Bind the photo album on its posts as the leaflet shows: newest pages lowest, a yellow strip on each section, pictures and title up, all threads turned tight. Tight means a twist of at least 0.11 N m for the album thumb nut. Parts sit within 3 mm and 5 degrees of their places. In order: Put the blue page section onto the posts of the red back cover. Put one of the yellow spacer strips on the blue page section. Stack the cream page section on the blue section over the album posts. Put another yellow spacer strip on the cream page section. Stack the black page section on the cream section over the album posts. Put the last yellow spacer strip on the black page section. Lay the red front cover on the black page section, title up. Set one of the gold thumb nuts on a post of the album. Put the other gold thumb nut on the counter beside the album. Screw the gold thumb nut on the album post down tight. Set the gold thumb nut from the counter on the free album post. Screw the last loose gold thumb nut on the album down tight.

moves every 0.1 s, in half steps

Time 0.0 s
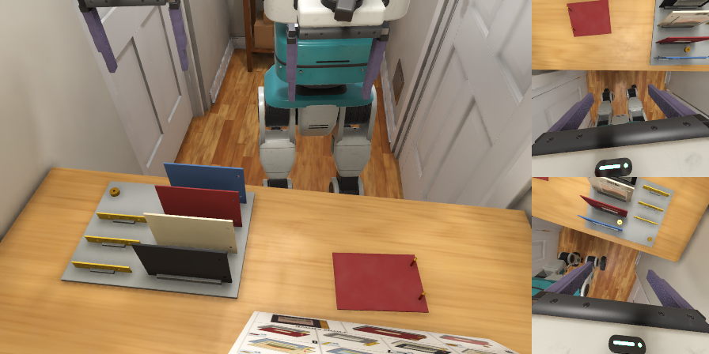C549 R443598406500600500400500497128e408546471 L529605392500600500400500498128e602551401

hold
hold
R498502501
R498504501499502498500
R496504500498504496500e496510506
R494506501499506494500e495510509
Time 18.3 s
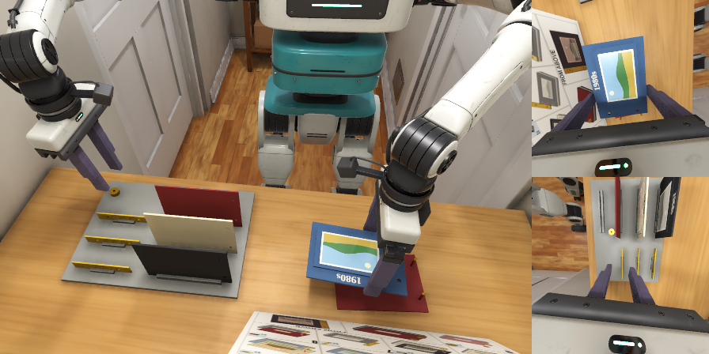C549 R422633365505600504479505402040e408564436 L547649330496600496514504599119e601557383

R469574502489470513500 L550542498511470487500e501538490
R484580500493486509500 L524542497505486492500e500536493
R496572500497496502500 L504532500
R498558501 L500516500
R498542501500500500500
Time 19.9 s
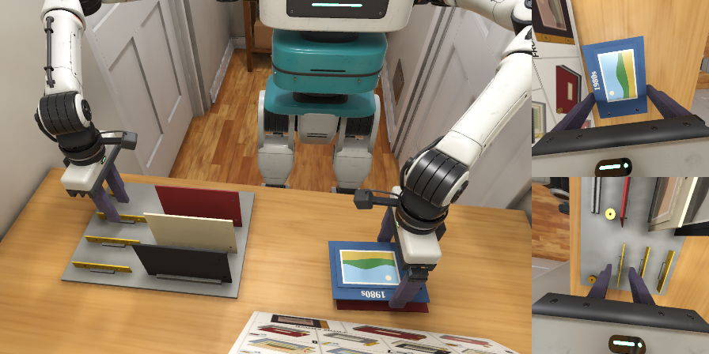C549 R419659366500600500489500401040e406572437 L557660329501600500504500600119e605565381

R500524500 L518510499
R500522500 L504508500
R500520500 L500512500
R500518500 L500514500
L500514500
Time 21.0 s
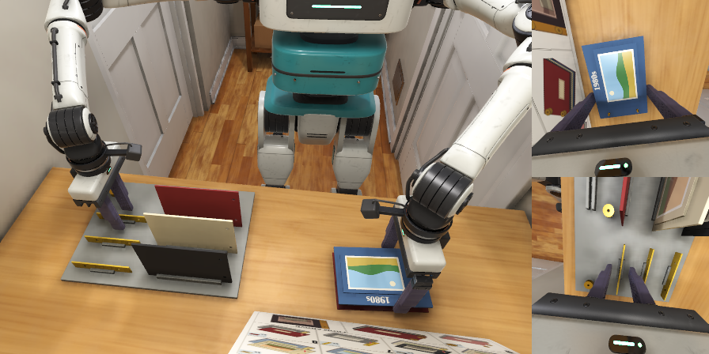C549 R419666366500600500489500401040e407574435 L560665329500600500504500600119e606568381

L500518500
L500522500
L500518500
L500512500
hold
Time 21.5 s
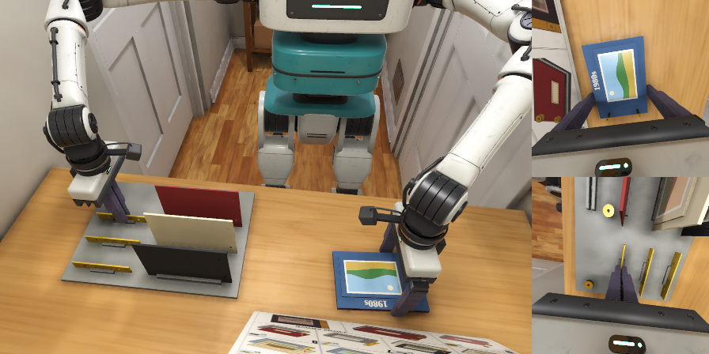C549 R419666366500600500489500401002e407574435 L560670329500600500504500600119e605571380

hold
R500478500 L498500501500500500510
R500452500
R500420500
R504398500502502499500 L500494500
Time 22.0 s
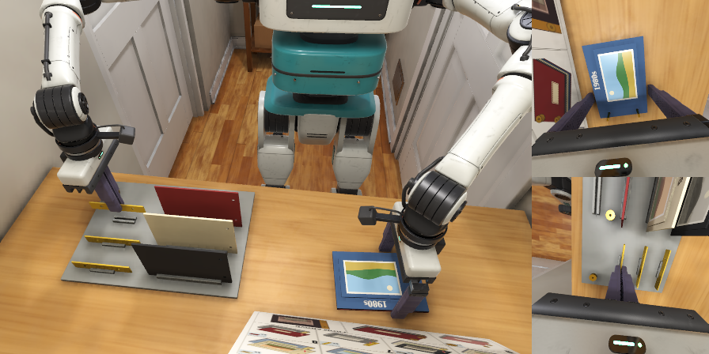C549 R419653365500600500489500401002e406571438 L560670329500600500504500600128e605571380

R519390496506514494500e507462496 L500472500
R537398492511528487500 L498448501
R556428488517542481500 L488428503500500504500
R568460485522550478500 L471416506501500509500
R573478482521554476500 L431418518501500521500
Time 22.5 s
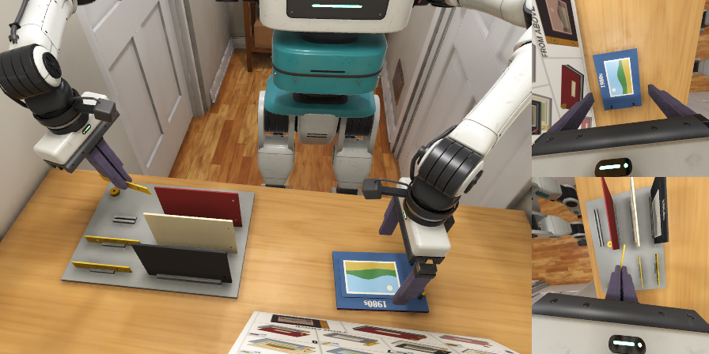C549 R432632362517598510457517411002e410564431 L554652330495600500504501600128e607562382

R572480480518554475500 L394426526502502531500
R572482480520554474500e517498474 L378430530504502537500
R573482478520554474500 L374432531505502539500
R573480478521554476500 L376432530503502540500
R571480479518554475500 L377430531502502538500
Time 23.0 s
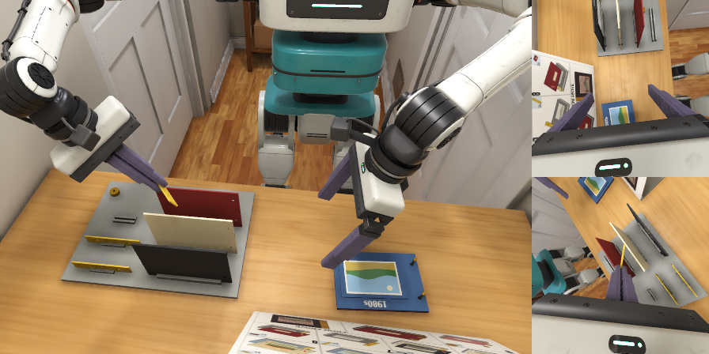C549 R453627357545589512426544449002e414564424 L521633339461592502506500600128e607559383

R570480477518554475500 L377428531502502538500
R569480475520554474500e498504501 L377430531504502537500
R568478474520552474500e497498507 L382432528504502537500
R565478476517550478500e491502512 L391434528503502536500
R552482481515542482500e489508513 L416448522501502530500
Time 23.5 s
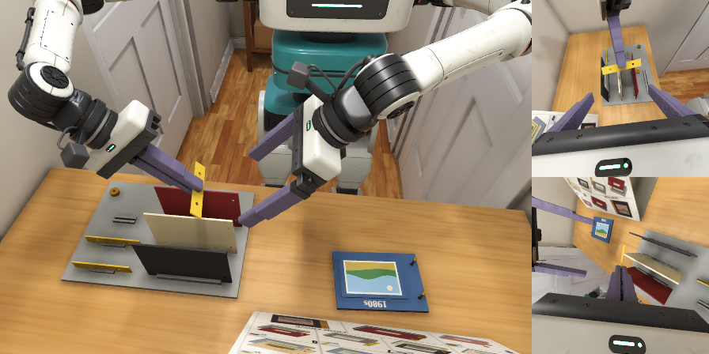C549 R471621350566575499425566496002e414565425 L489614347433574506508500600128e600560382

R537488487510530485500e492506510 L443466513501502521500
R520494490504516491500e495502508 L466488506
L480506502
R500500500500500500500 L487512501
L491510501
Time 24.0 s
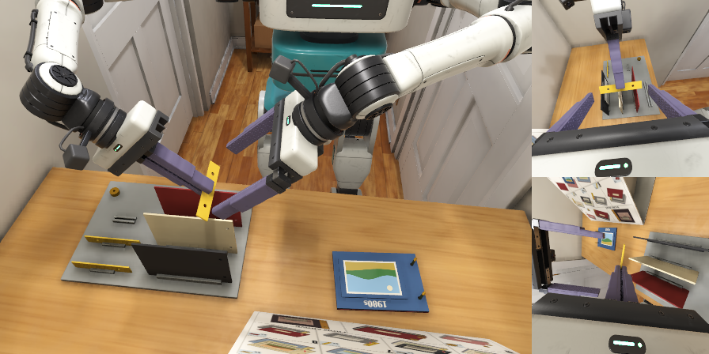C549 R475620349569572494428570506002e413566426 L482613348429570506509500600128e596563381

hold
hold
hold
L487512501
L474524504
L473528505
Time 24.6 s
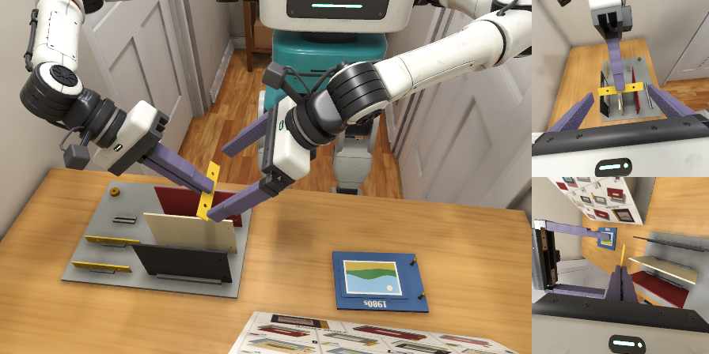C549 R475620349569572494428569506002e413566426 L479616349429570506509500600128e593564381

L476524503
L478520502
L482518501
L489512502
hold
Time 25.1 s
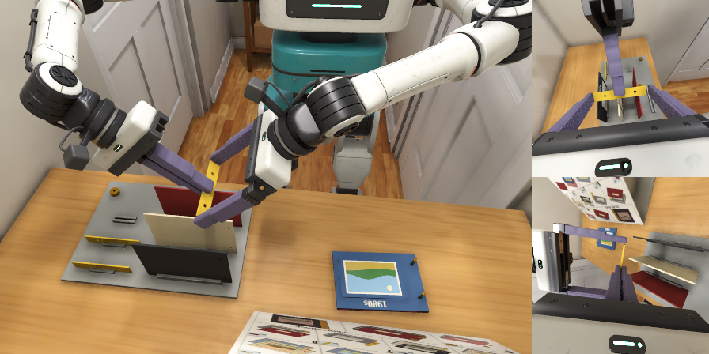C549 R474620349569572494428569506002e413566426 L474621349429570506509500600128e588568381

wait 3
L500500500500500500491
hold
hold
L500500500500500500491
hold
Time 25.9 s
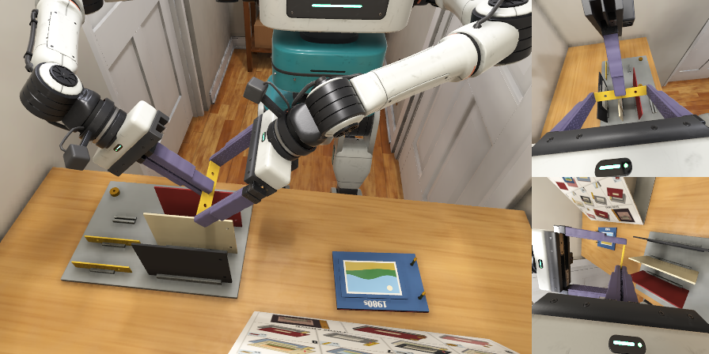C549 R475620349569572494428569506002e413566426 L474621349429570506508500600120e588567381

hold
hold
hold
R500500500500500500538
hold
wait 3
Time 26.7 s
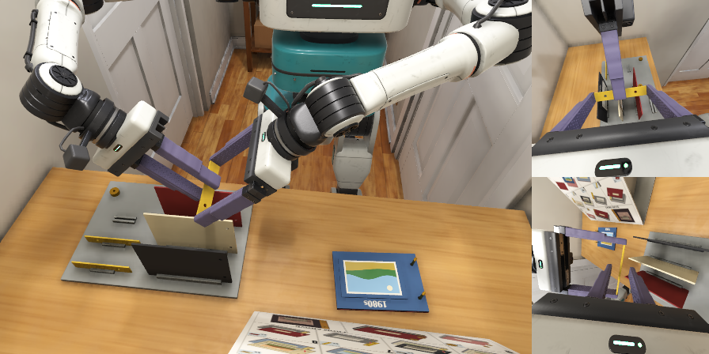C549 R474620349569572494428570506040e413566426 L474621349429570506509500600120e588567381

hold
R489490502 L509508499
R473472502 L526524496
R463470504494488506500 L552538490500500493500
R464484505489466516500 L585544482499500479500
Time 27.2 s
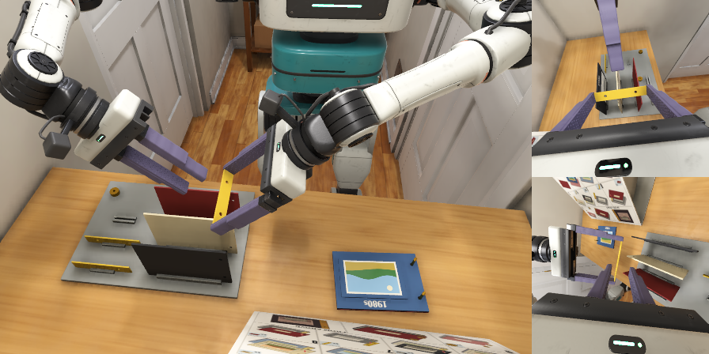C549 R468616350567574497426567498040e412565427 L482627348431573506508500600120e592569380

R470500504483452522500 L608548475498498469500
R476510503482446525500e532480464 L622546470497498464500
R477514504482446525500 L625546468497498460500
R476512503480446526500 L625544468499498459500
R475514501479446524500 L625544468499498459500
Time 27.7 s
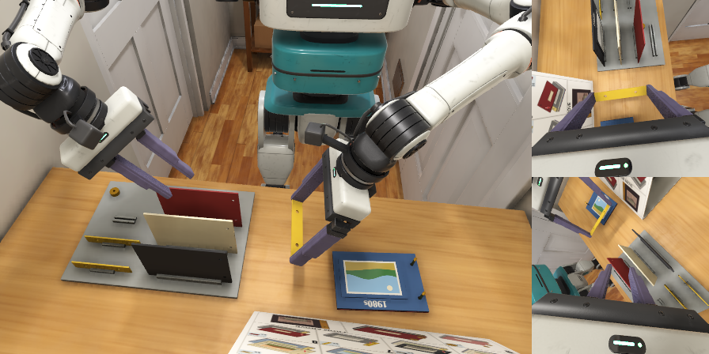C549 R461618350546588511427545449040e420561418 L515639339460592503506500600120e601563381

R476512498479448524500 L625542468497498460500
R476514498480448526500 L625542468497498460500
R476512498480448526500e512482493 L625540468499498459500
R476512498482448525500e507482500 L611542471499498463500
R475512496482446525500e502488503 L587546478497500472500
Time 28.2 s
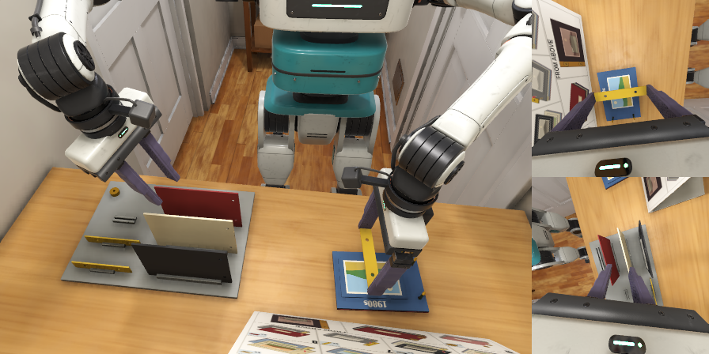C549 R455622350519598510455518412040e423558416 L548651331494600501504499600120e603561382

R476516495481446523500e497490507 L555546486498500480500
R475518494481448523500 L522544494
R479526496483458519500 L503532498
R489536497490476511500 L500514500
R497538499496490505500
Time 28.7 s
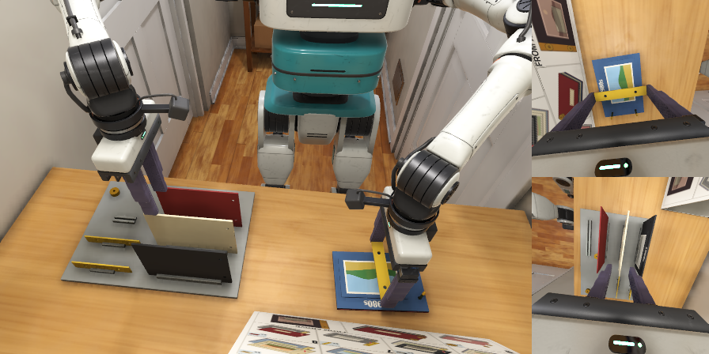C549 R450629349500600500489500401040e421558418 L553659330500600500504500600120e601565381

R500530500
R500520500
R500516500
R500510500
hold
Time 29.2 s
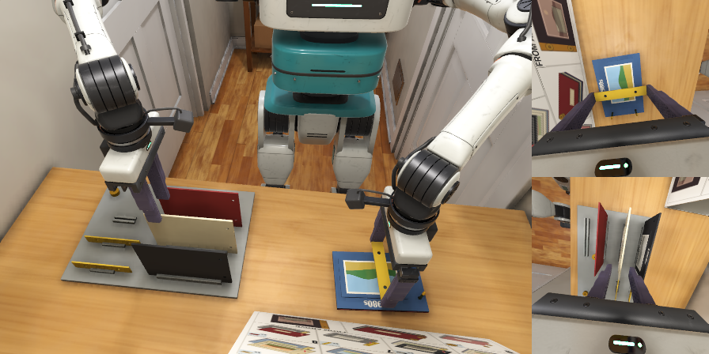C549 R450634349500600500489500401040e421560417 L553659330500600500504500600120e601565381

hold
R500512500 L521502499
R500524500 L546506498
R500528500 L562508495
R500526500 L568508497
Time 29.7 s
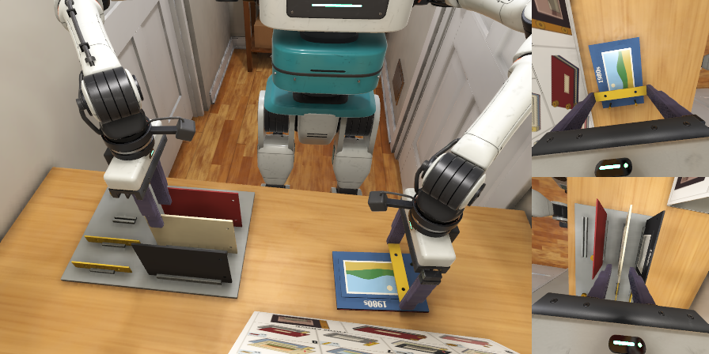C549 R450638349500600500489500401040e420562417 L563660329499600500504500600120e608565381

R500526500e501506497 L560506499
R500528500e500504500 L546504498
R502526499 L525506499
R500524500 L509508499e509514499
R500524500 L500512500e505522497
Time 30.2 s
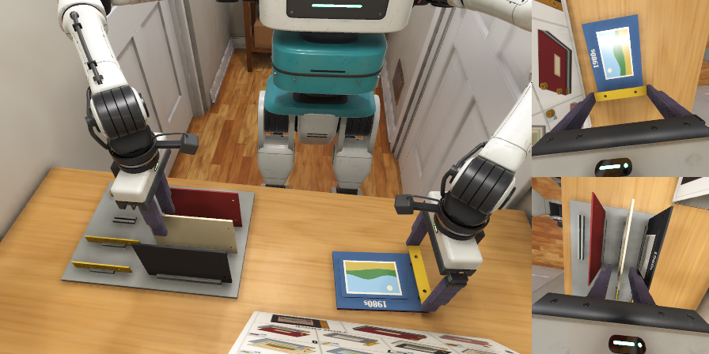C549 R450646349500600500489500401040e420564416 L571662329500600500504500600120e616566383

R500522500 L500514500e503516498
R500512500 L500516500e502512499
L500516500
hold
hold
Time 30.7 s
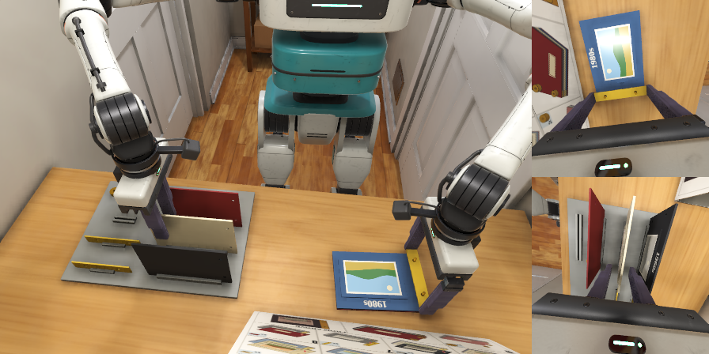C549 R450648349500600500489500401040e421565416 L571665329500600500504500600120e616569382

L500500500
hold
R500500500500500500460 L500502500
L500506500
L500512500
L500514500
L500512500
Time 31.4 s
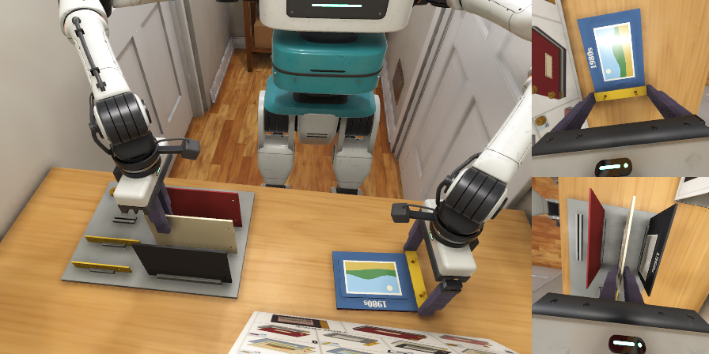C549 R450648349500600500489500401007e420565416 L571668329500600500504500600120e616570382

L500508500
hold
hold
hold
R500480500 L500500500500500500510
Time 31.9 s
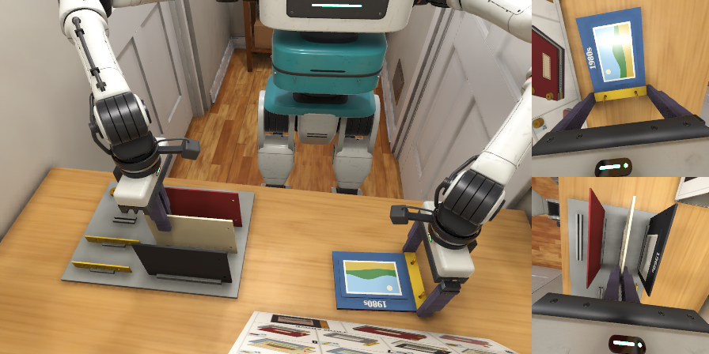C549 R450647349500600500489500401006e420565416 L571669329500600500504500600120e615571382

R500454500
R500424500
R500402500e503460512 L500496500
R500382500e510452508 L500474500
R503378501502504499500e515454502 L498450501
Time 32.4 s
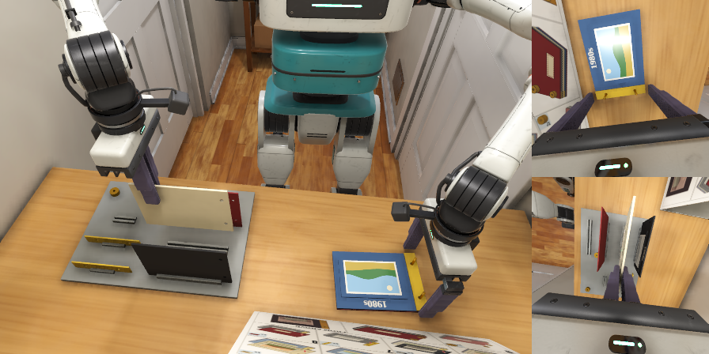C549 R450622349500600500489500401006e421556418 L571665329500600500504500600128e616570382

R511402507508520490500e519466496 L487430501498506504500
R519434512515538482500 L468422501494516506500
R524470513518548480500 L436430501489532513500
R526494512519550477500 L410444505483544519500
R527508514519552477500 L398450505481550523500
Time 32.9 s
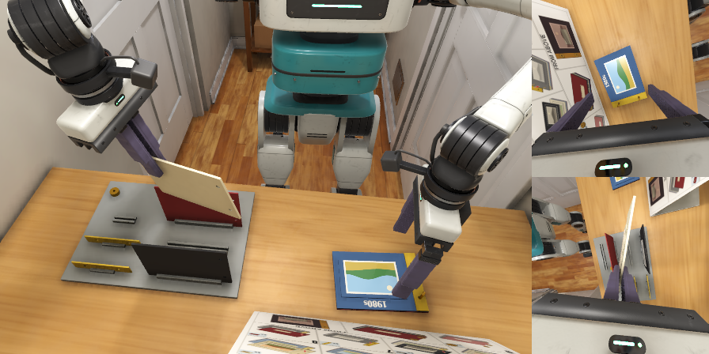C549 R456610352520597510453519414006e424553417 L555647330487599491530512595128e618561384

R526512512519552477500 L394450505479552524500
R528512511519552477500e485514509 L395452507479552524500
R527510510520552474500e480514517 L396452509481550523500
R527508510518552475500 L396450509481550523500
R527510510519552477500 L394448510479550524500
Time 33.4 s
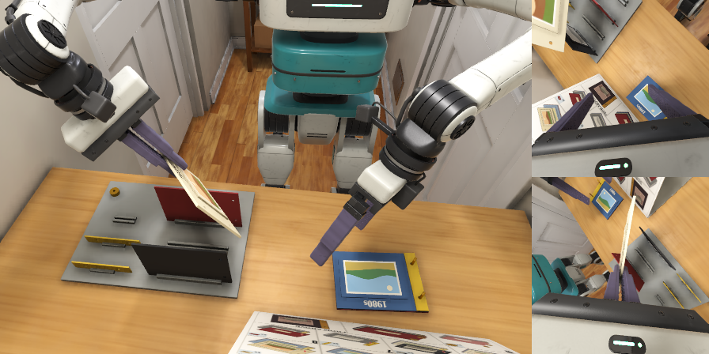C549 R463613355546588511425545451006e419558421 L526633331460591486565539565128e615561384

R526510508519552477500 L395450511479550524500
R525508506518550475500 L397450510481552523500
R525508506518550475500e470520539 L396450513481552523500
R522508506517548478500e472514542 L396448513479550524500
R518506503515538482500 L400450513481548523500
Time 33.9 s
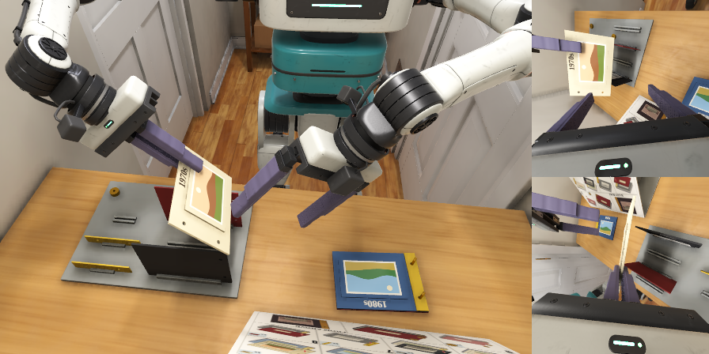C549 R470616357566575498425566497006e410563430 L498619335437578496576562520128e604568380

R512504505511526487500 L409454512483546522500
R505502501505514492500 L427464511485538518500
L445474509488526514500
L464490505493514509500
L479506501
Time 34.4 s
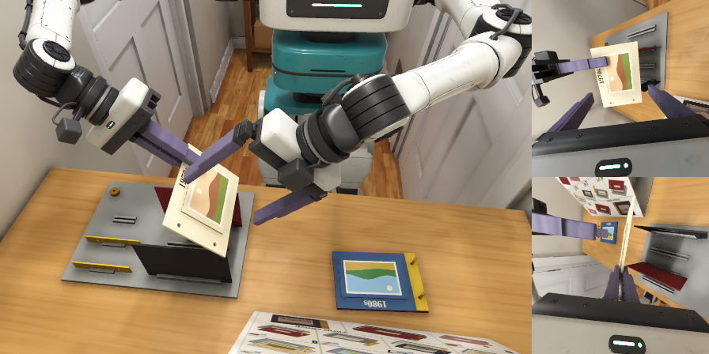C549 R471616357569572494428569506006e408565434 L482612337428570506569572494128e589573380

R500500500 L488510500
L493508500
L496504500
hold
R500500500
hold
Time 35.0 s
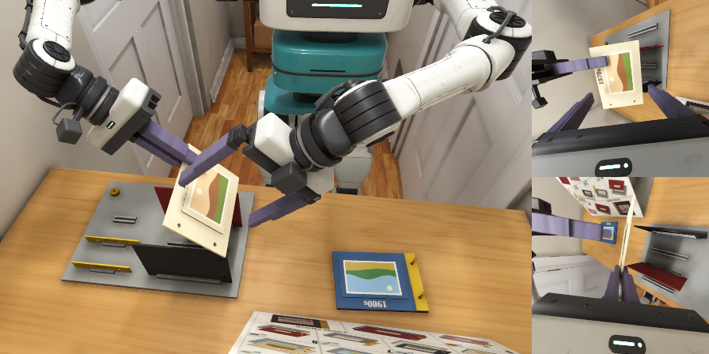C549 R471616357569572494428569506006e408565434 L480614337428569506569572494128e587574380

L500502500
L488512503
L475522505
L473526505
L476524503
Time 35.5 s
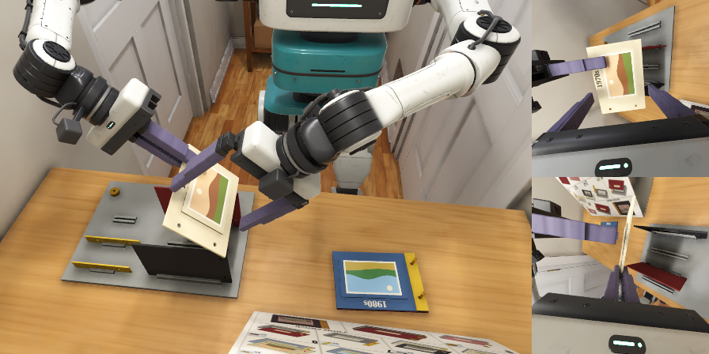C549 R471616357569572494428569506006e408565434 L475618338428569506569572495128e583576381

L479522503
L480518502
L488510500
hold
hold
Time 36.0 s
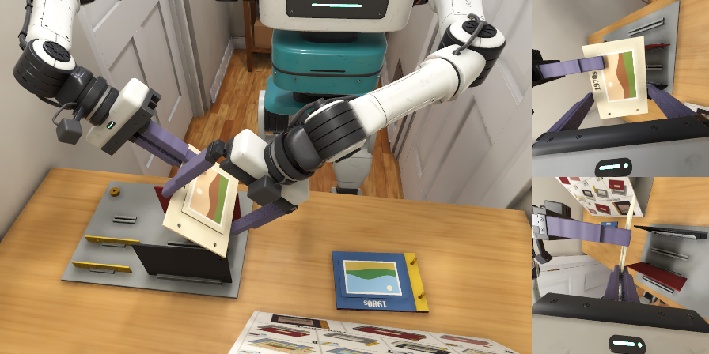C549 R471616357569572494428569506006e408565434 L472621338428569506569572494128e579578382

L501500502
hold
hold
L500500500500500500491
hold
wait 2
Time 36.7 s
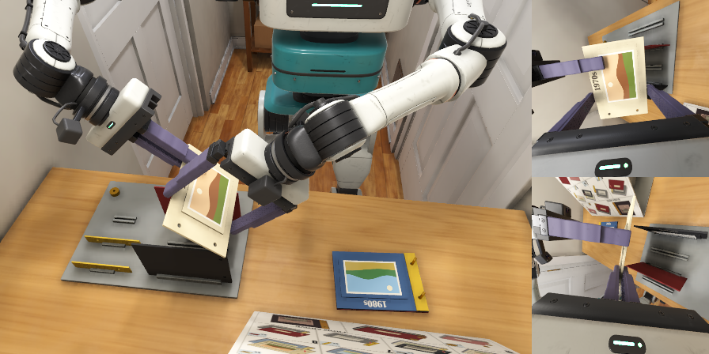C549 R471616357569572494428569506006e408565434 L472621338428570506569572495120e579578382

L500500500500500500491
hold
hold
hold
R500500500500500500534
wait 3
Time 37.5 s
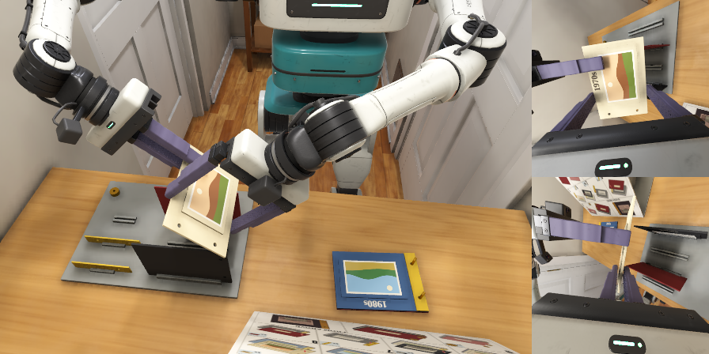C549 R471616357569572494428569506025e408565434 L472621338428570506569572495119e579578382

hold
hold
R491492501 L509508499
R476476503 L526524496500498500500
R460472503496490505500 L550536494506486494500
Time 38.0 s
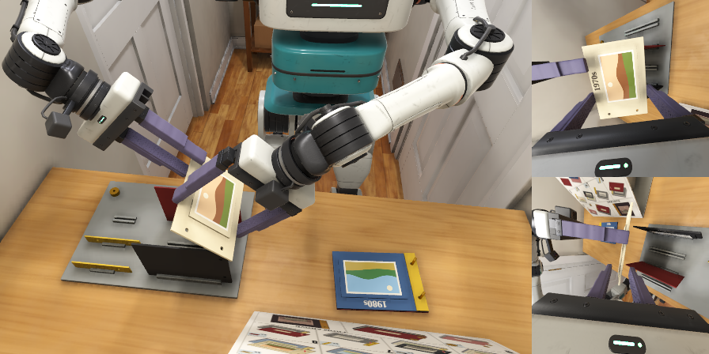C549 R467613357569572495428569505040e408565435 L476625338429570505570571496119e582579381

R444488500489472513500 L573538489513468487500
R441506498485458518500 L584536485518456480500
R442518497483452522500e525486460 L589532485519452477500
R444526496484450524500e526486461 L588530487521450476500e543452505
R444526496482450525500e523492465 L588530487522450478500e534452506
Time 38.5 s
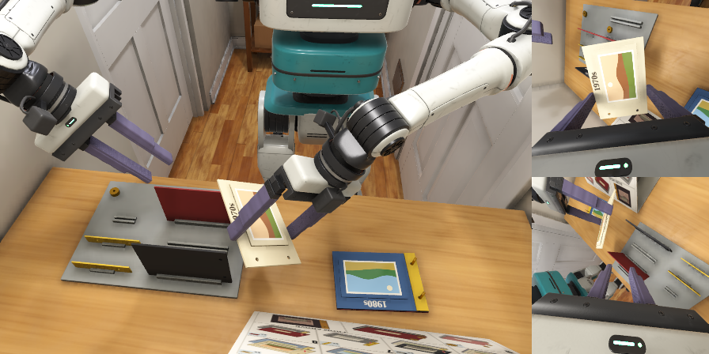C549 R452616356554584508423553464040e413562427 L499634334444583490574555539119e600571380

R444526496481450523500e519494473 L588528487521450476500e523458507
R443526494481452523500 L587528490521450476500e516464507
R444526492482452525500 L587528490521448476500
R444524492482450525500 L588530492521448476500
R443522490481450523500 L588528492521450476500
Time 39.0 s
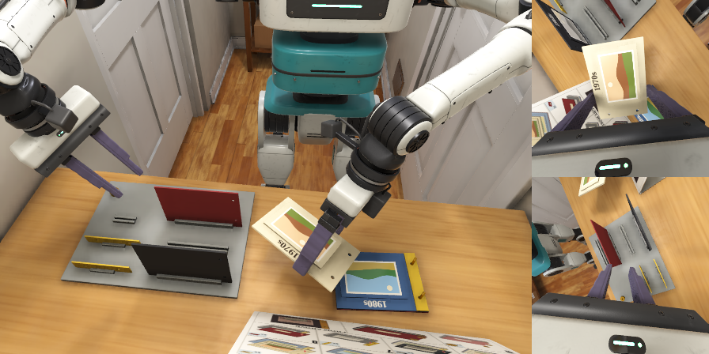C549 R436623354529595512441528424040e417562421 L524643331470595486553528580119e604562382

R443524490481452523500 L588528492522450478500
R443526490481452523500 L586528493521448476500
R443532490483450522500e492500510 L587528495519448477500
R446544488483452522500e489502513 L581530496517454478500
R453560488483458519500 L572538497517460481500
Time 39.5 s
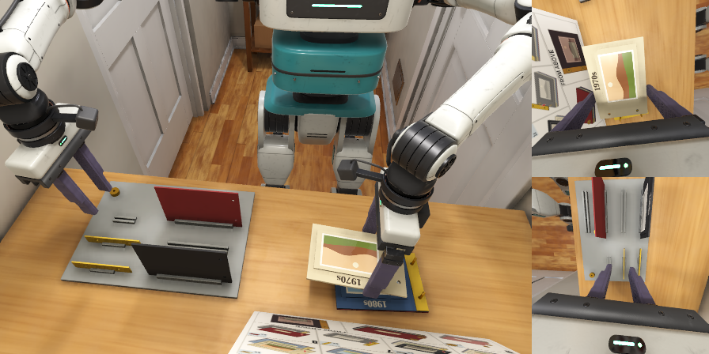C549 R421633351505600504479505402040e415562423 L547651330495600496514504599119e603561382

R465574493488470514500 L550544498512470486500
R482580497495486508500 L522542498
R495572499 L505532501
R499558498498500501500 L500514500500500500500
R502542499
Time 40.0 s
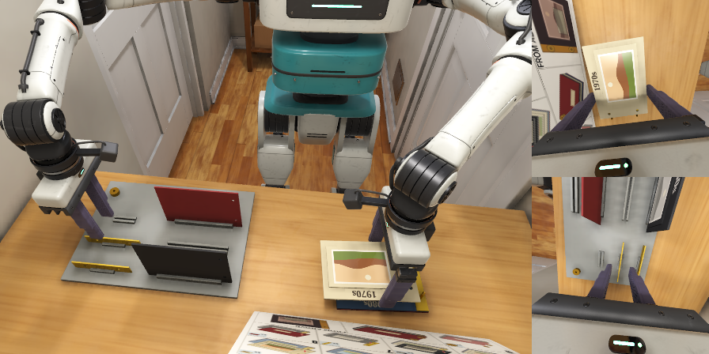C549 R417651351500600500489500401040e413570424 L552659330500600500504500600119e601567381

R500530500e501506497
R500520500e502500496
R502512499
R500508500
hold
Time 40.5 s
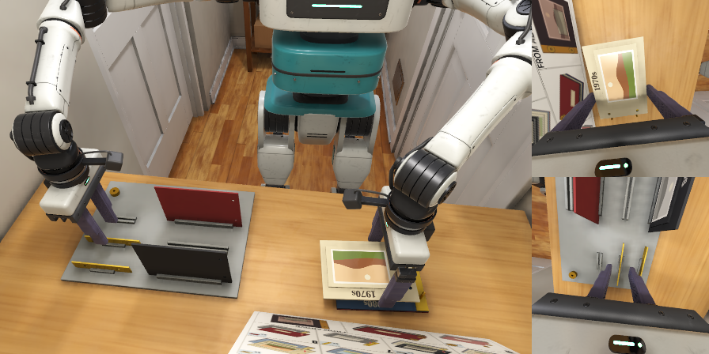C549 R417656351500600500489500401040e414571424 L552659330500600500504500600119e601567381

hold
hold
R500510500 L516504500
R498520501 L531508498
R500524500 L536508497
R500524500 L531508500
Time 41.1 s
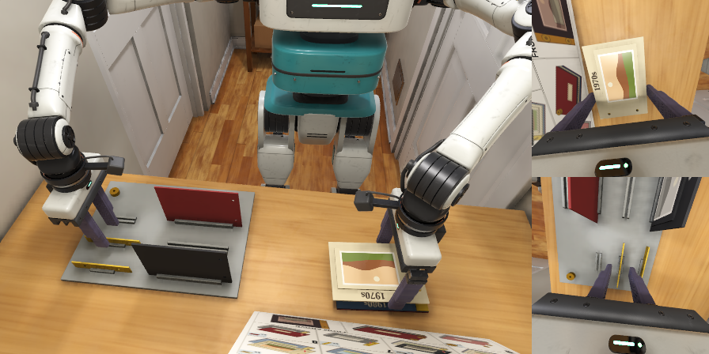C549 R417659351500600500489500401040e414572423 L557660329500600500504500600119e605567381

R500524500 L517508501
R498524501 L506508499
R498522501 L502512499
R499518498 L500514500
R500510500 L500514500
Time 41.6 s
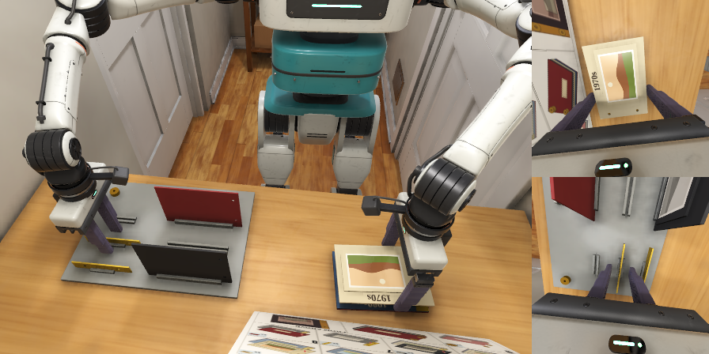C549 R417665351500600500489500401040e414575422 L559663329500600500504500600119e607568381

L500512500
L500508500
R500500500
hold
hold
R500500500500500500460 L498506501
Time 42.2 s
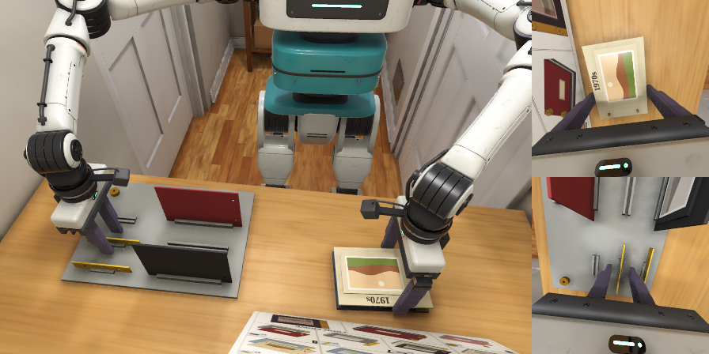C549 R417666351500600500489500401040e414575422 L559665329500600500504500600119e606569381

L498512501
L500514500
L500510500
L500506500
hold
